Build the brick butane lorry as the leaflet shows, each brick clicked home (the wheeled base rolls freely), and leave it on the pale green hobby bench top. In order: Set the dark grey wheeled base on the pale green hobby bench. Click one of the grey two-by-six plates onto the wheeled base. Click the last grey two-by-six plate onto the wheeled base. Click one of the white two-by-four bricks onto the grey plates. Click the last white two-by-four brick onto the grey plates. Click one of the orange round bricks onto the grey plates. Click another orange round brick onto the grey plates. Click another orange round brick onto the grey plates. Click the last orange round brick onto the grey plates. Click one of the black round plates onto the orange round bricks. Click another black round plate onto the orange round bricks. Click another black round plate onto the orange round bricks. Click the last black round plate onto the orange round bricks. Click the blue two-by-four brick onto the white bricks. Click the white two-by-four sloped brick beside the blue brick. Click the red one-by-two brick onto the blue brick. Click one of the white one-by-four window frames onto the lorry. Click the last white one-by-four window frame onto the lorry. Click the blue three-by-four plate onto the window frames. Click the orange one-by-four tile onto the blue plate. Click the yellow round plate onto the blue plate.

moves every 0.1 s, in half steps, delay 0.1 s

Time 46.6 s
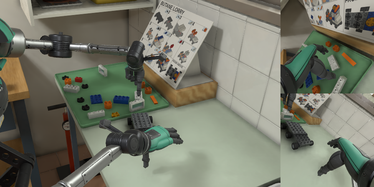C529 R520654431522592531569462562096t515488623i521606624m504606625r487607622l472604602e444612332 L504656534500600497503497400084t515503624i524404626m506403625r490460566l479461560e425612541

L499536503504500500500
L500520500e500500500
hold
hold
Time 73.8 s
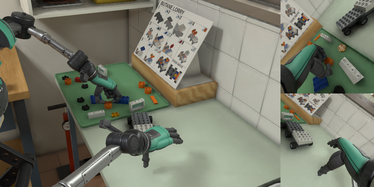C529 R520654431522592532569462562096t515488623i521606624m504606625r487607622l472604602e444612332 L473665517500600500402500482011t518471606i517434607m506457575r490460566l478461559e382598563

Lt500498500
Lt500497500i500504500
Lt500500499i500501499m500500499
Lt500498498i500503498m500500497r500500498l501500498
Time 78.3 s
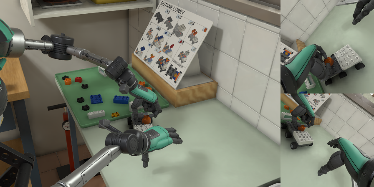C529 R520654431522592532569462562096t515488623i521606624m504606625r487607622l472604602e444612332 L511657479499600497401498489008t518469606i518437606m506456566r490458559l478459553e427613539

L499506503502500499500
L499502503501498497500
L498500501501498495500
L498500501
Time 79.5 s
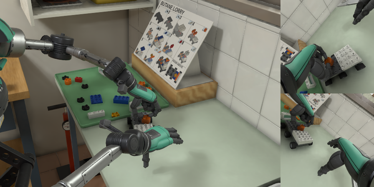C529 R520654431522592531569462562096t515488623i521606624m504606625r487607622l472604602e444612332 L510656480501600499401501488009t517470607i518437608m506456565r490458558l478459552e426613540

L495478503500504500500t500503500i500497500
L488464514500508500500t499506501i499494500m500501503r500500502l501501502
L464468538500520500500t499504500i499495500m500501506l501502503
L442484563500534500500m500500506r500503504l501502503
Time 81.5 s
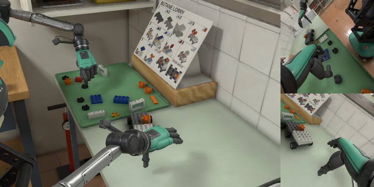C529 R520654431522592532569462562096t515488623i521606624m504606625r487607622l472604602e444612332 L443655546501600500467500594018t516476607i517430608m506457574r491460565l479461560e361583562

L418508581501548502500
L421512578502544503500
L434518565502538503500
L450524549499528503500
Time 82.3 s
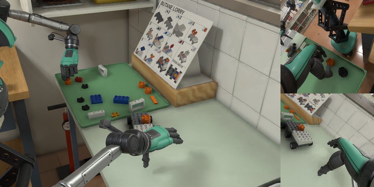C529 R520654431522592531569462562096t515488623i521606624m504606625r487607622l472604602e444612332 L422663567500600499508501600018t516476607i517430608m506457574r491460565l479461560e359583561

hold
hold
L498504501t501495500i501505500
L499510503502498499500
L498510501i501505500
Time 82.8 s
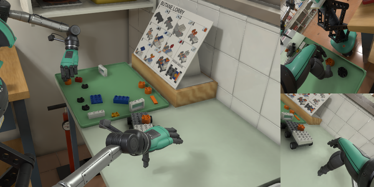C529 R520654431522592532569462562096t515488623i521606624m504606625r487607622l472604602e444612332 L422664568500600500508500600015t517474607i517433608m506457574r491460565l479461560e360583561

Li500505500
Lt500499500i500505500
Lt500498500i500505500
Lt500497500i500500499
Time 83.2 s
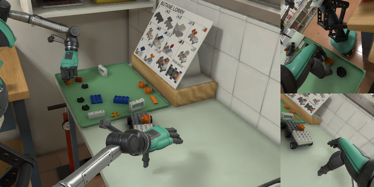C529 R520654431522592532569462562096t515488623i521606624m504606625r487607622l472604602e444612332 L422664568500600500507500600009t517471607i518438608m506457574r491460565l479461560e359583561

Lt500499499i500502499l500500499
Lt500497498i501505497m500500497r499500498l500500498
Lt500497498i501506498r500500497l501500497
L500496500m500500497
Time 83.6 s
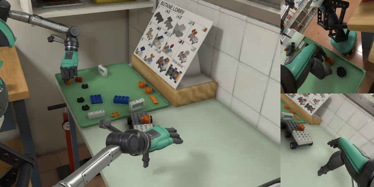C529 R520654431522592531569462562096t515488623i521606624m504606625r487607622l472604602e444612332 L422664568500600500507500600008t517470607i518439608m506457572r490460564l479461558e359583561

L504480495i501505498m500500497r500500497l501500497
L512466486t501499499i501504499m500500497r500500497
L534464463500498500500m500500497l500499498
L553472440500496500500r500499499
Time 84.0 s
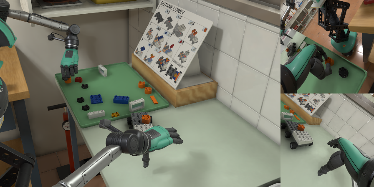C529 R520654431522592531569462562096t515488623i521606624m504606625r487607622l472604602e444612332 L424660566500600501507499600008t518470607i518438609m506457569r490460561l479461555e359582561

L567482425498494501500t500499499
L571486420498494501500
L575488418499494498500
L572488418
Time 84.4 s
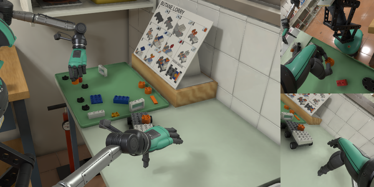C529 R520654431522592531569462562096t515488623i521606624m504606625r487607622l472604602e444612332 L438656550499600500504500600008t518470607i518439609m506457567r491459560l479460555e366586563

L572488418499496498500
L572488418500494500500
L574488417500494500500
L574488417499494498500
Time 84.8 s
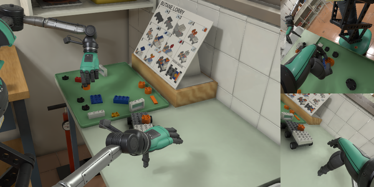C529 R520654431522592531569462562096t515488623i521606624m504606625r487607622l472604602e444612332 L453654533499600500500500600008t518470607i518439609m506457567r491459560l479460555e378593564

L572488418e572526492
L572488418499496498500e576522487
L572488418500494500500
L572490418500494500500i500504497
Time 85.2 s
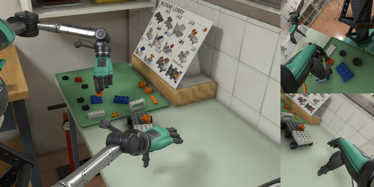C529 R520654431522592531569462562096t515488623i521606624m504606625r487607622l472604602e444612332 L468651516499600500497500600008t518470607i518439609m506457567r491459560l479460555e394599561

L572488418499494498500t499498498m500499500l500499500
L572486418i501505497m500499499r499499499l500499499
L570488419499496498500t499497498m500499498r499499498
L570488419502494499500l500500498e580506455
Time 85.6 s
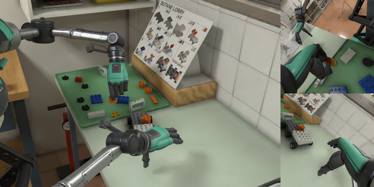C529 R520654431522592531569462562096t515488623i521606624m504606625r487607622l472604602e444612332 L483649499499600500494500600008t518470607i518439608m506456567r490459560l479459554e411604554

L570490419502494499500r500499498e577500449
L570492421499496498500m500500499l500500499e572500445
L558502433499496498500
L543514451
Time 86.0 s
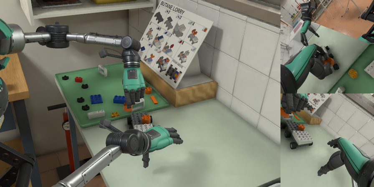C529 R520654431522592531569462562096t515488623i521606624m504606625r487607622l472604602e444612332 L497647484499600500490500600008t518470607i518438608m506455565r490458558l478459552e424604545

L524524474501498497500
L508532490
L500526500
L499514503
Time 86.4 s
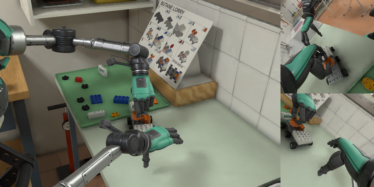C529 R520654431522592532569462562096t515488623i521606624m504606625r487607622l472604602e444612332 L503653477499600500489500599008t518470607i518438608m506456565r490458557l478459552e430606539

hold
L498502501
hold
hold
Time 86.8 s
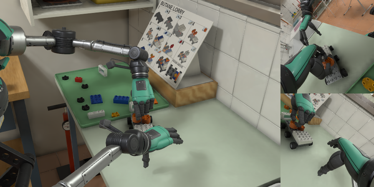C529 R520654431522592532569462562096t515488623i521606624m504606625r487607622l472604602e444612332 L503654478500600500489500599008t518470607i518438608m506456565r490458557l478459552e429607539

L500500500499502498500
L502502499499504498500
L502504499
L502502499
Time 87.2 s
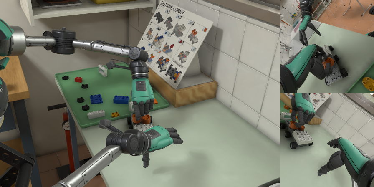C529 R520654431522592531569462562096t515488623i521606624m504606625r487607622l472604602e444612332 L503654478501600500490500600008t518470607i518438608m506456565r490458557l478459552e429607539

L502502499
L502502499
L500504500
L500504500
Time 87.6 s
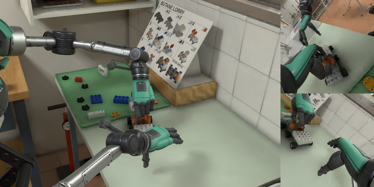C529 R520654431522592532569462562096t515488623i521606624m504606625r487607622l472604602e444612332 L503655477501600500490500600008t518470607i518438608m506456565r490458557l478459552e430607539

hold
hold
hold
L498512501
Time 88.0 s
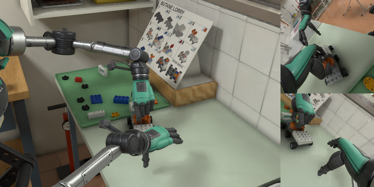C529 R520654431522592532569462562096t515488623i521606624m504606625r487607622l472604602e444612332 L503655477501600500490500600008t518470607i518438608m506456565r490458557l478459552e430607539

L498520501
L498524501
L500524500
L499520503503502501500
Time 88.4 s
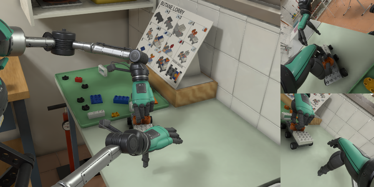C529 R520654431522592532569462562096t515488623i521606624m504606625r487607622l472604602e444612332 L503656477501600499490501600008t518469606i518438607m506456565r490458557l478459552e430608538

L499520503505502501500
L499520503508500502500
L498520501508500502500
hold
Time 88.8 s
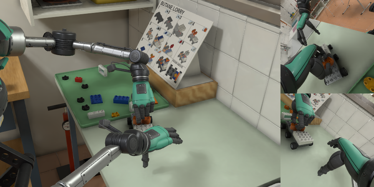C529 R520654431522592532569462562096t515488623i521606624m504606625r487607622l472604602e444612332 L503656477501600503490497600008t518470606i518438607m506456565r490458557l478459552e430608538

L499518503
L498512504501500502500
L499506505498500501500
L499502503496500500500
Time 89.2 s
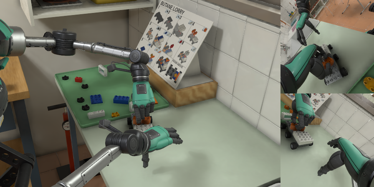C529 R520654431522592532569462562096t515488623i521606624m504606625r487607622l472604602e444612332 L503656477500600503490497600008t518470607i518438607m506456565r490458557l478459552e431607538

L499500503495500499500
L498500501
L500500500
Lt500498499i501504499
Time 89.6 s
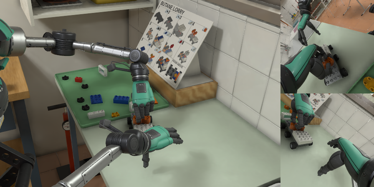C529 R520654431522592532569462562096t515488623i521606624m504606625r487607622l472604602e444612332 L503656477501600500490500600008t518470607i518438608m506456565r490458557l478459552e429608539

Lt500499499m500500501r500501501l501500501
Lm500500502r500501502
Ll500500502
Lt500499499i500502499l500500501
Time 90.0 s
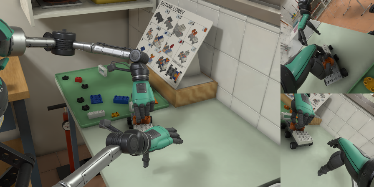C529 R520654431522592532569462562096t515488623i521606624m504606625r487607622l472604602e444612332 L503656477501600500490500600008t518470607i518439608m506456566r490459559l479459553e430608538

L497498499t500499500i499500500m500500499r500499499l500500499
Lt500501500i500499500
L500496500t500502500i500498500
L501486502500498500500t500503500i500497500m500500499r500500499
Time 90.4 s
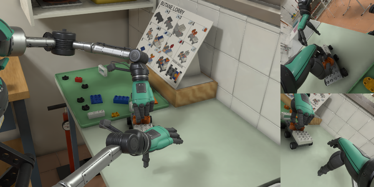C529 R520654431522592532569462562096t515488623i521606624m504606625r487607622l472604602e444612332 L503656477501600500490500600009t518471607i518438608m506456566r490458558l478459553e429608539

L500468504500494500500t499505500i499494500m500500502r500501501l500500501
L501464513499482498500t499505500i499493499m500501505r500502504l501502503e486480520
L505476527499462498500t499503499m500501507e473480533
L507490540498448501500i500498500r500500504l501502503
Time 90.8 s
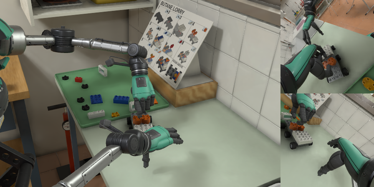C529 R521654431522592532569462562096t515488623i521606624m504606625r487607622l472604602e444611332 L504650480502600500476501597018t517476607i517430607m506457570r490460561l479461555e427605542

L506500545498440501500m500500504r500499503l500500502
L507502547500438500500r500500502l500500502
L507504547500438500500r500500502
L508504544500438500500l500500502
